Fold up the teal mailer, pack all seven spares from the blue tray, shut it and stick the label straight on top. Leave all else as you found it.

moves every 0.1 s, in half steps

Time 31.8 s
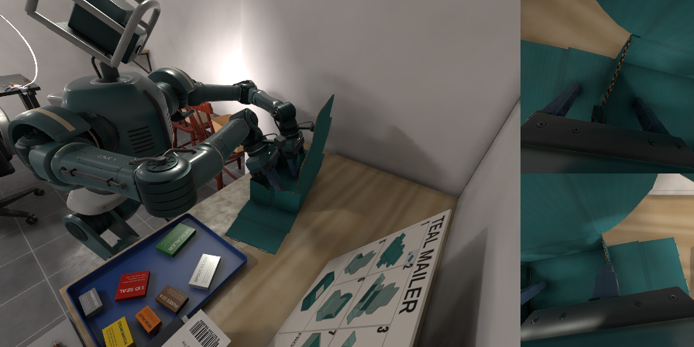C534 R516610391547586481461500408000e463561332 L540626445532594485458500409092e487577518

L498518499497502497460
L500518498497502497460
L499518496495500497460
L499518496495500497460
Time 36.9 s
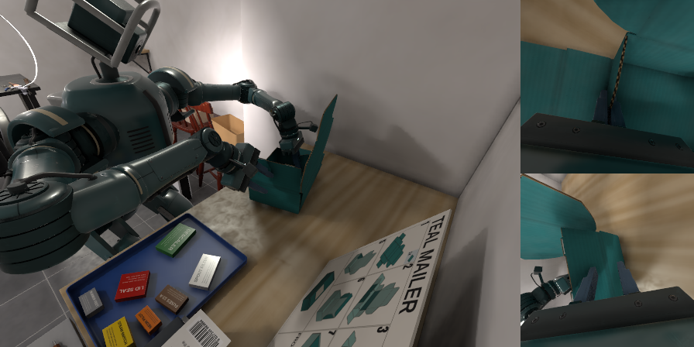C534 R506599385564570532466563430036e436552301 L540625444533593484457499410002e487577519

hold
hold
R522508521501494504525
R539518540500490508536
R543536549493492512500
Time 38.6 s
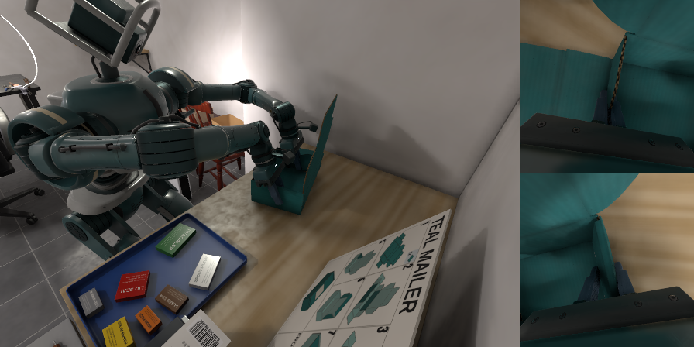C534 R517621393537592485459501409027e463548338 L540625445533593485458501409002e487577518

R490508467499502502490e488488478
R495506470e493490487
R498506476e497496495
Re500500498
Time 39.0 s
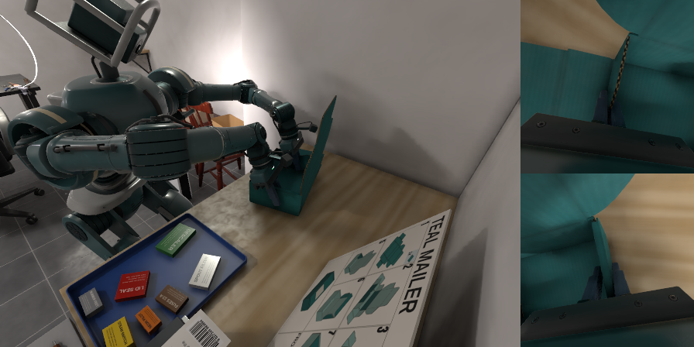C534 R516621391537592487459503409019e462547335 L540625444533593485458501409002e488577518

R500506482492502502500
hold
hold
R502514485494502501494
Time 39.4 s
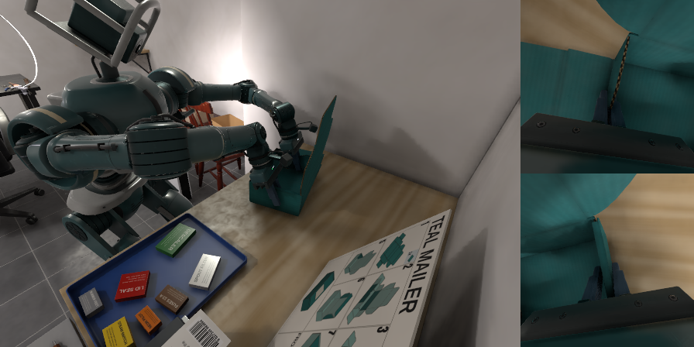C534 R515621391537592486459502409018e462547335 L540625444533593485458501409002e488577518

R503522489494502501491
R506530490
R507538496
R508548498497502503494
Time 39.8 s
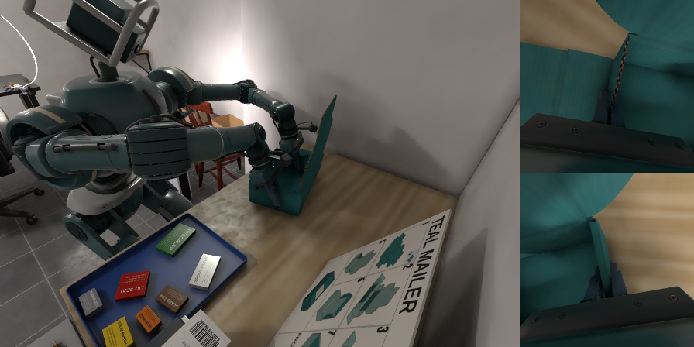C534 R515621390537591484458501409013e462547336 L540625444533593485457501410002e488577518

R509550502
R507540504
R508536506500500502503
hold
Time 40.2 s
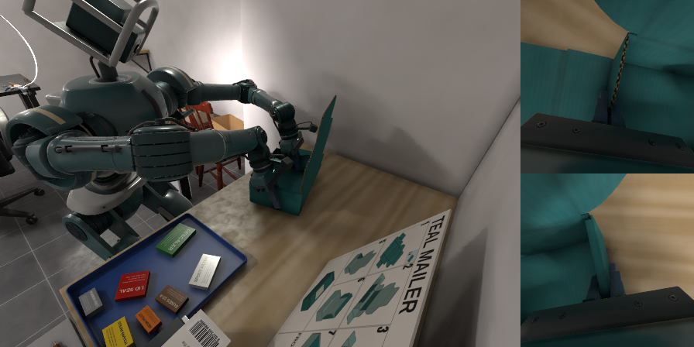C534 R516624390536592483458500409010e463549337 L540625444533593485457501410002e488577518

R510532508
hold
hold
hold
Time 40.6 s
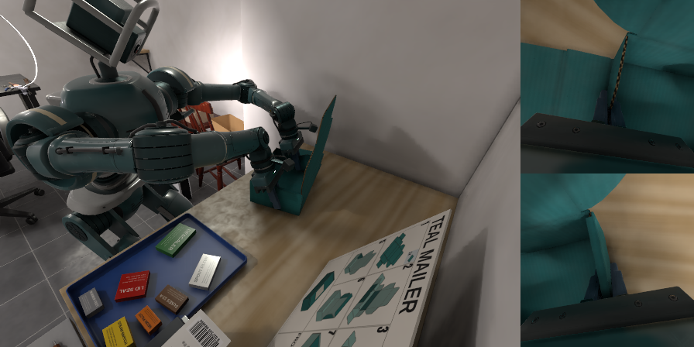C534 R516624391534593486460501408014e463550337 L540625444533593485458501409002e488577518

R504510501 L500510500496502501528
R502496501 L498494499
R502494501 L500468498
R500496500 L500444498497502497500
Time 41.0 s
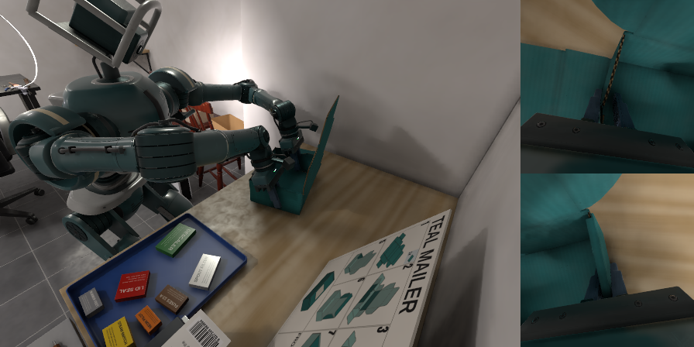C534 R516624391534593485459500409013e463549337 L539624444532594485457500410021e487576518

L500434498
R500500498499502496487 L499436502500500498500
R500500498500500498500 L487426514496498491500
R497502497 L469424524494496485470
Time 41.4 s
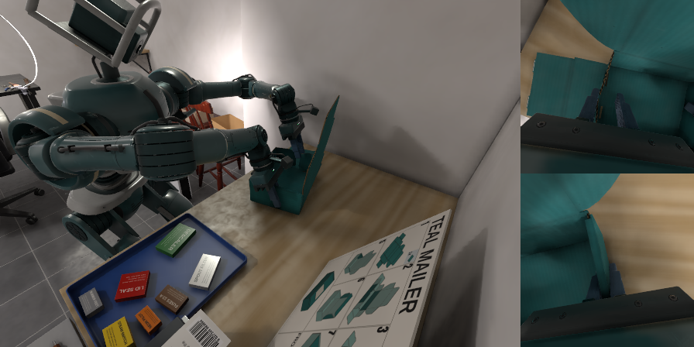C534 R516623391536592484458500409009e463548337 L538608445535592483457499410030e487571520

R485502479500506500500 L452448532491496482500
R468502463500512500500 L444480530491500480500
R459502452500514500500 L439500530491500480500
R457502453500512500500 L443504529489502480500
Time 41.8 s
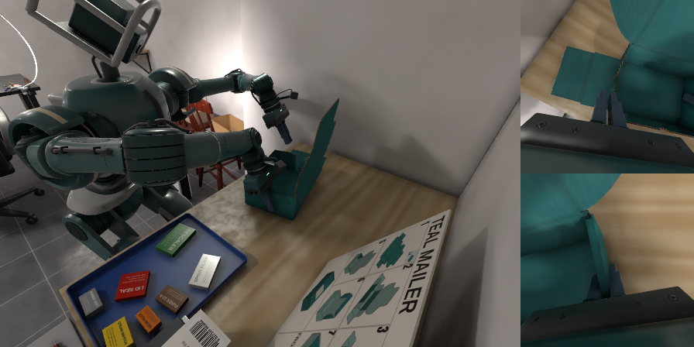C534 R511623386535592482454500411009e460547331 L528601450547586478458500409005e476569532

R459502452500512500500 L458522529489508480500
R460502454498512500500 L475540525489514482500
R463502458498512500500 L496552516490518486500
R465502459500512500500e476486471 L511554510493520487500
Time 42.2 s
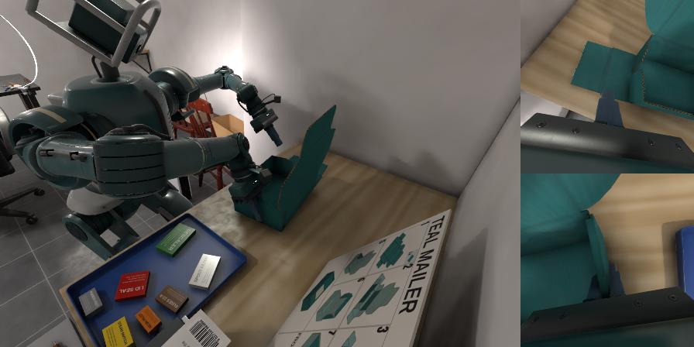C534 R502623375533592479445501416009e455546323 L521608456557576467450499413000e460568542

R468502463500510500500e477486475 L516552506493520489500
R471502468498508500500e482496476 L514546505494518491500
R483502482e490502484 L509528504
R494502491
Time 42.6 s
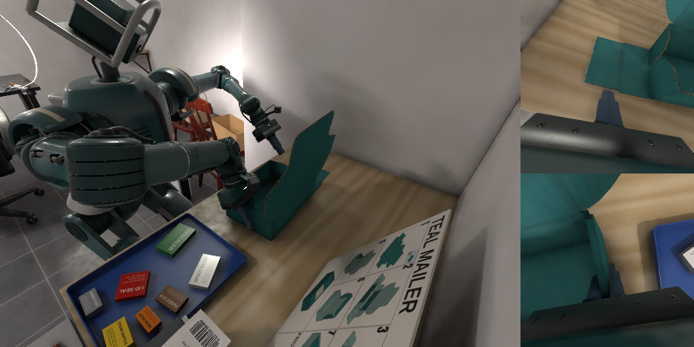C534 R496623369532592477440500420009e451544318 L524617457557571458440500420000e456567544

L500502500500500500500
R500502500 L500500500
R500502500500500500500 L502502500
R500502500503500497500 L509510502
R500502498508500492500 L513520503500502500500
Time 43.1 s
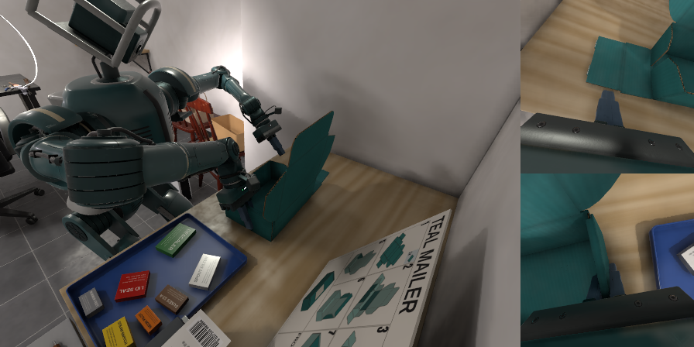C534 R496623369532592478440501420009e450544317 L524618457557571458440500420000e456568544

R500502498514500488500 L518530498
R500504498514500488500 L518532491
R500504498510500491500 L521522485
R500504500507500494500 L526510479
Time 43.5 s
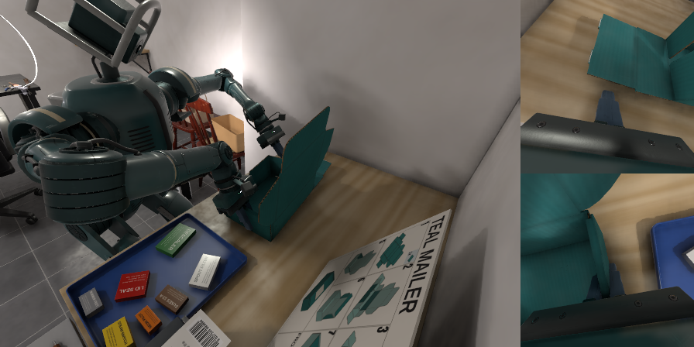C534 R496623368538591486441512420009e446546312 L528623456556570457440500420000e460571542

L528502479
L526496479499500502500
R500504502496500501500 L515476484485500514500
R502502501493500504500 L501452485471500526500
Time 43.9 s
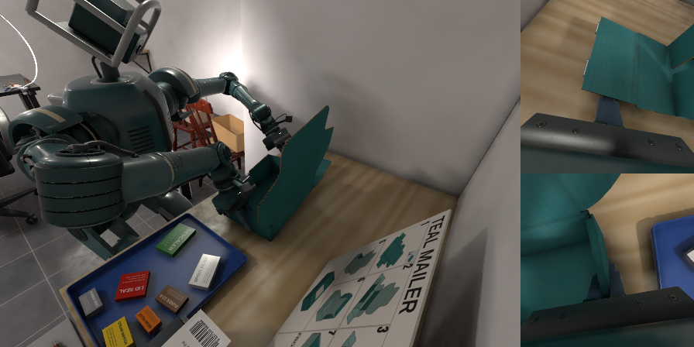C534 R496623368538591486441513421009e446546312 L533622452553571454440494420000e465573539

R502502501489500507500 L490440484463500532500
R502504501486500510500 L482438478459500533500
R502510501486498510500 L476436469457500533500
R500516500487498507500 L469436458459502533500
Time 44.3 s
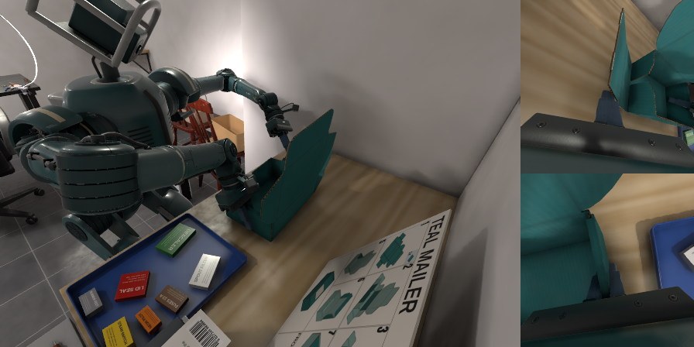C534 R496623369534592480439505421009e450545316 L530611448539567437445463426000e463570541

R500516500 L463448450464504530500
L465464443474506527520e522496488
L497478445494512526500e552506469
L535486450510520522533
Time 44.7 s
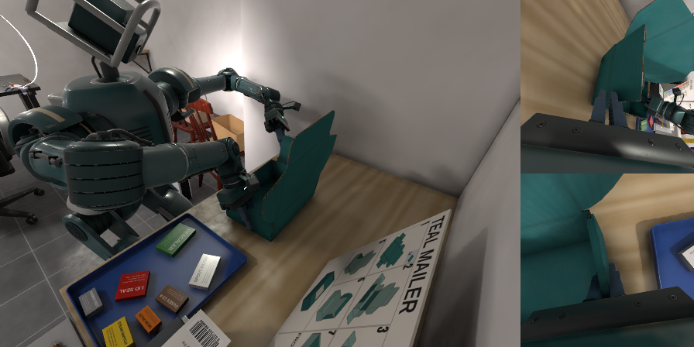C534 R496623369532592477439501421009e451545317 L524600437522559422454436439012e468570538

L552494452518524522500
R500516500498498500500 L549494457519522520500
L530496472514514513500
L512500489505506505500
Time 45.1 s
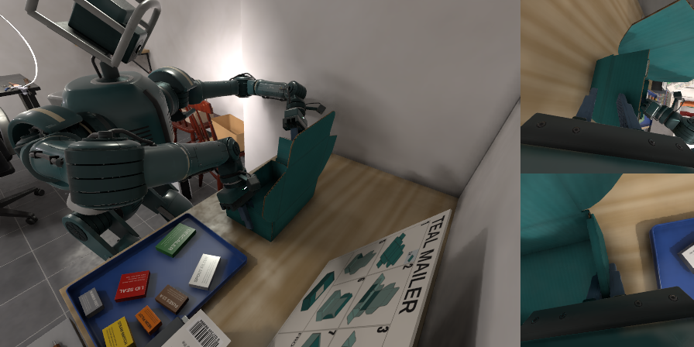C534 R496623369532592477439501421009e451545317 L533599428501569428453437438036e484572523

hold
hold
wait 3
L504504499
hold
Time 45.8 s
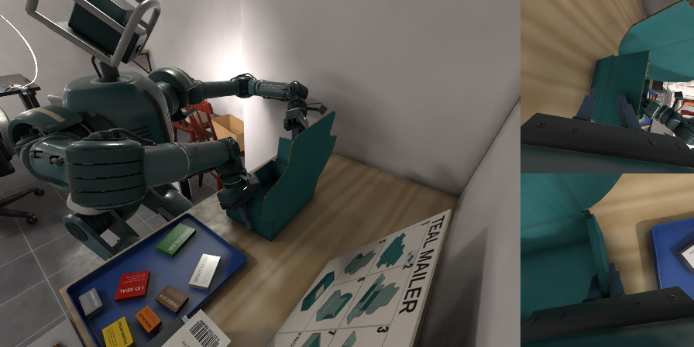C534 R496623369531592476439500421009e451545317 L534599428501570428453437438036e485572523

L501502498
hold
hold
L500502494500500502525
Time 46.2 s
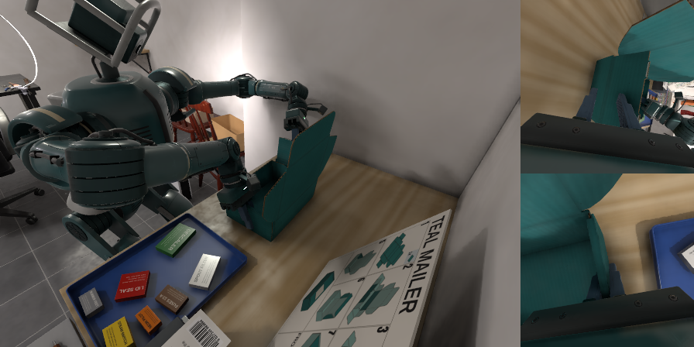C534 R496623369531592476439500421009e451545318 L534599428501570428453437438036e485572523

L498508467503506503500
L491518440507510502535
L484536434514508499500
L478548446520504491509
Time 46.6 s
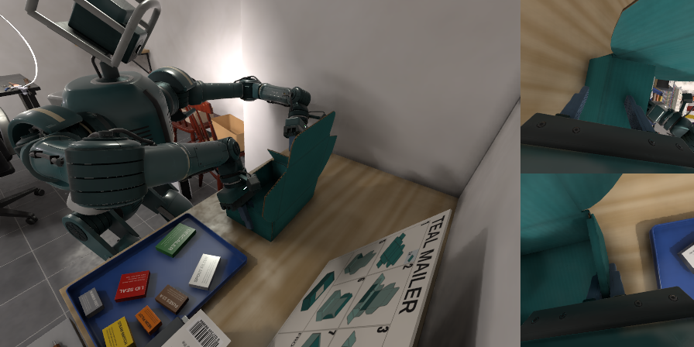C534 R496623369531592477439500421009e451545317 L532603419496573432451440438065e490573515

L480556460530502480500
L489556474538500470482
L498550484541500465500
L509544494539498466480
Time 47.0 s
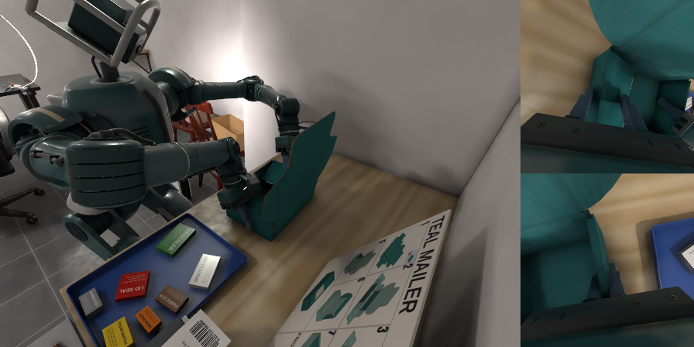C534 R496623369531592476439500421009e451545318 L529614413514588455440471425045e495570508

L514538499534498471500
L515540494528500479490
L515538494523500484492e516490463
Re503500503 L511534495517500487500e511496470
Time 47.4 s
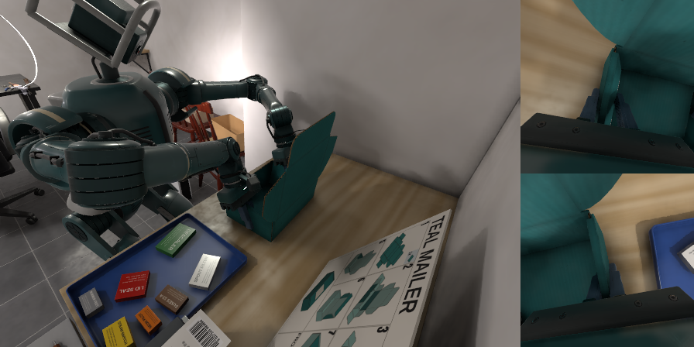C534 R496623369531592476439500421009e451545318 L532620413529592473438497422029e498567500

L514524505
L516514517504500499495
L520506522500500500497
L523504527502498500490
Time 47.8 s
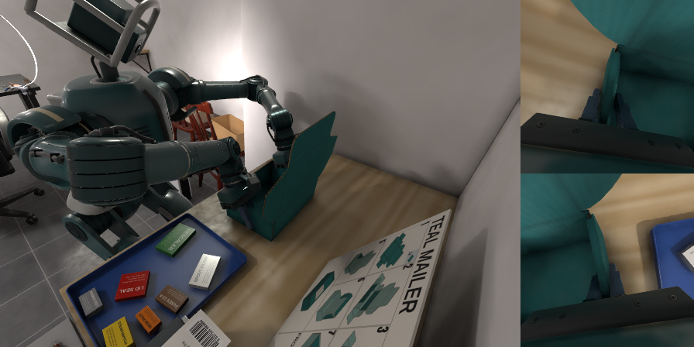C534 R496623369532592476439500421009e451544318 L534621414530592474437498422026e498568499

L522502523502498500492
R494516493
L514502513
hold
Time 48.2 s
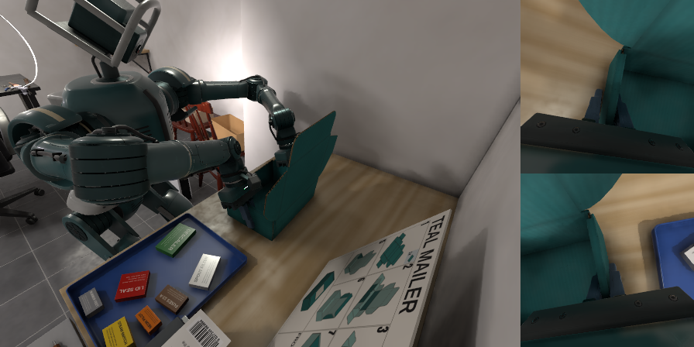C534 R497623370532592476439501421009e452544319 L535621415529592474437498422020e498568501

hold
hold
hold
hold
L510508508503498497494
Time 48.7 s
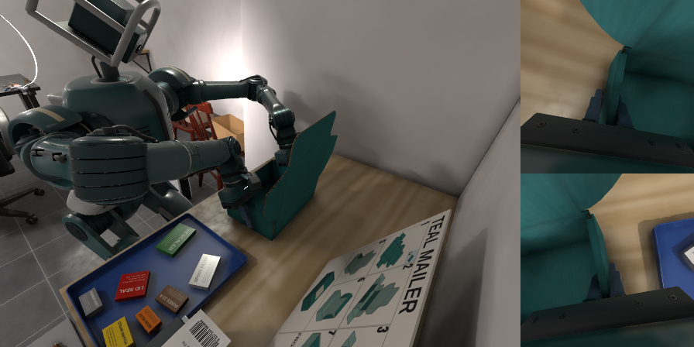C534 R497623370532592476439500421009e452544319 L535621415529592474437498422020e498568501

L508516506503498497489
L507524504
L507532504
L505542503
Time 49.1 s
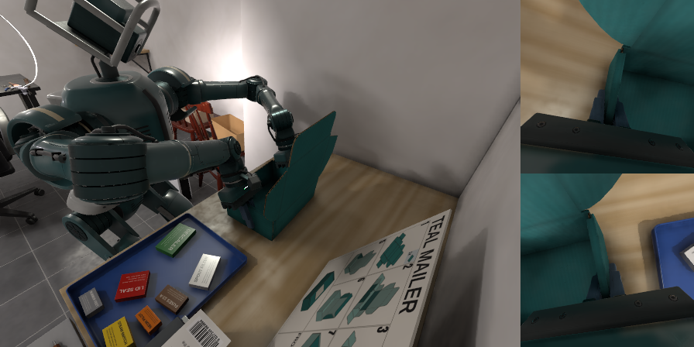C534 R497623370531592476439500421009e452544319 L535622415532591474438499421011e498568500

L502546501
L500542502
L500540500503500503505
hold
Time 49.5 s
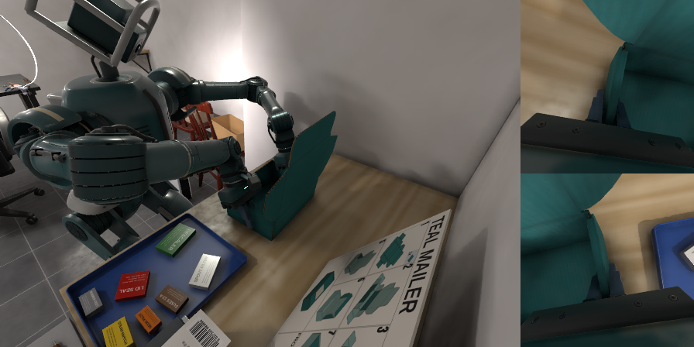C534 R497623370531592476439500421009e452544319 L534624415530592476438500421015e498569499

L500534498
L503530497497500497497
hold
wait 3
L503520497
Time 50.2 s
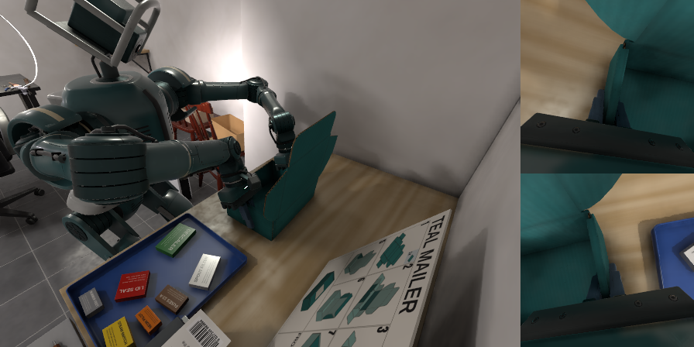C534 R497623370531592476439500421009e452544319 L534624415528593477438499422013e499569499

L503510497
L501502498
L501496498497500495519
L504494499
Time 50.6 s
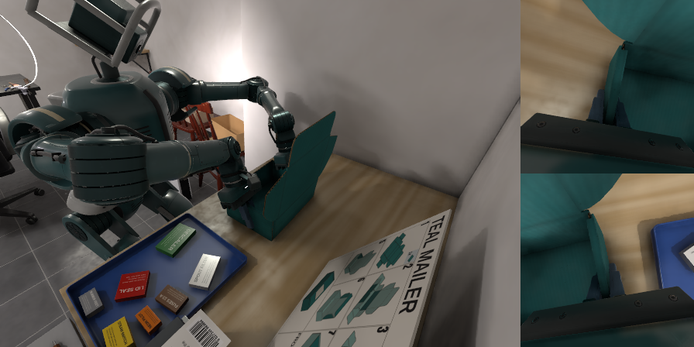C534 R496623370531592476439500421009e451544318 L534623415529593476438499422014e499569499

L508492500497500495511
L512494507
L516494515500500498493
L511496512
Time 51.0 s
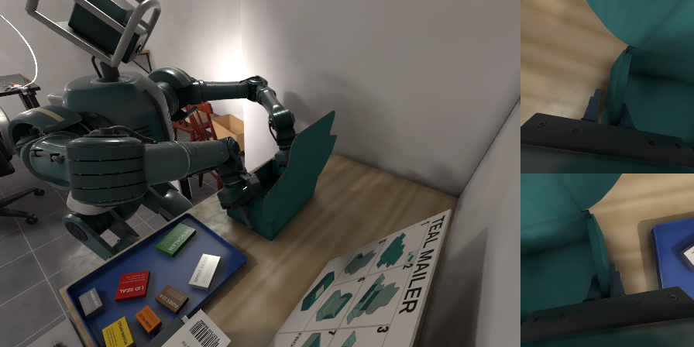C534 R496623370532592477439501420009e451544318 L535622415530592475437499422020e498568500

L513496511500498500500
hold
L511496510
hold
hold
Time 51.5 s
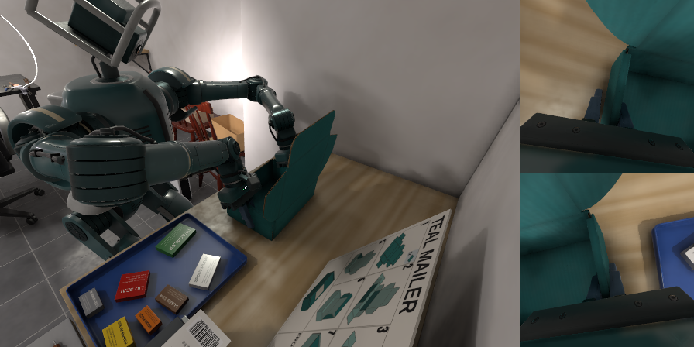C534 R497623370532592477439502420009e451544318 L535622416531592476438500422020e498568500

L510504508498500500494
L508512506498500500489
L505520505
L508526506
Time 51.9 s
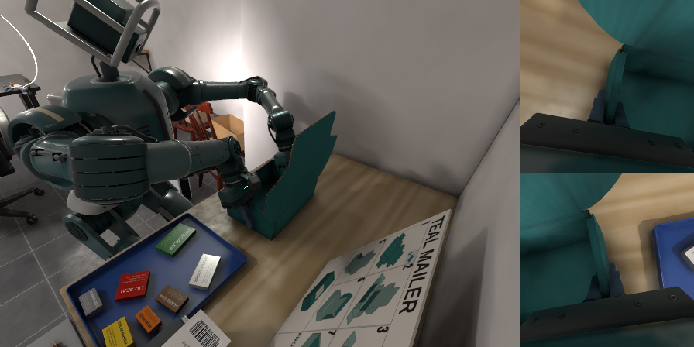C534 R497623370532592476439500420009e452544319 L535623415531592475438499422011e498569500

L505536505
L504544501500500502497
L502544501500500502506
L502544500500500502515
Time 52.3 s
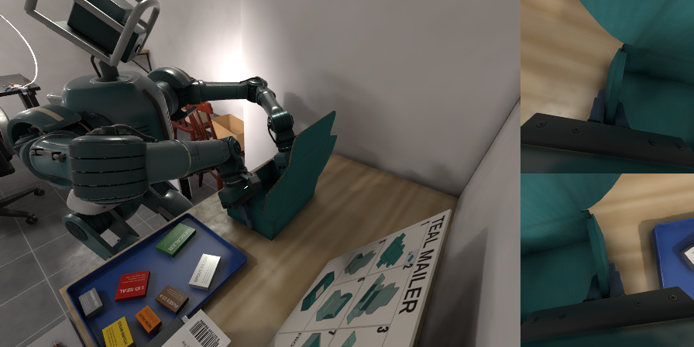C534 R497623370532592476439500420009e452544319 L535624415530592475438500422015e498569500

Le501510496
L503536497498500499493
hold
L505534497497500495500
